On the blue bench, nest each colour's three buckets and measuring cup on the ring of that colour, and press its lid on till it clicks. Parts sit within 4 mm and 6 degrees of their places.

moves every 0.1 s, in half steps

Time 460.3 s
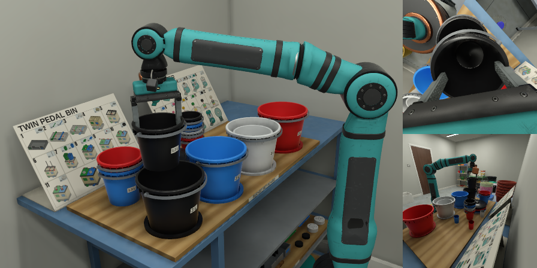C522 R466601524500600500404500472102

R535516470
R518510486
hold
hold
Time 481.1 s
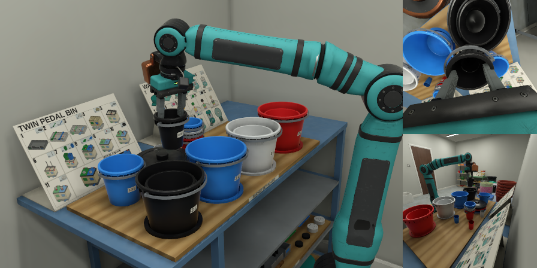C522 R472599536489598515419500441055

R491516412
R492514429500502500500
R496512445
R500510463
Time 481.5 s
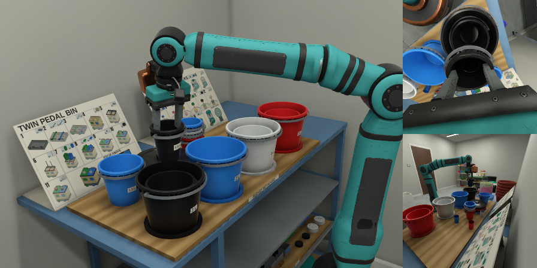C522 R470602523490598516418500442055

R501506475
R501502488
hold
hold
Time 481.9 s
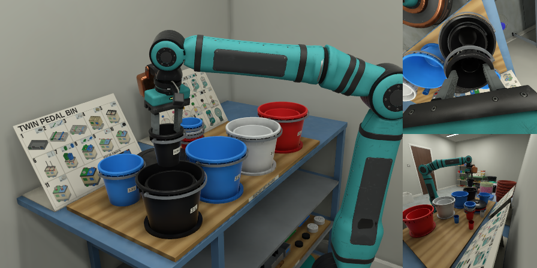C522 R470603519490598515418500442055

hold
R502498501
hold
hold
R504498501
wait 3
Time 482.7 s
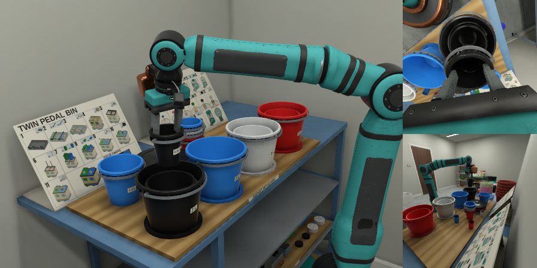C522 R470603520490598515418500442055

R502508499
R504518499
R504530499
R504538499
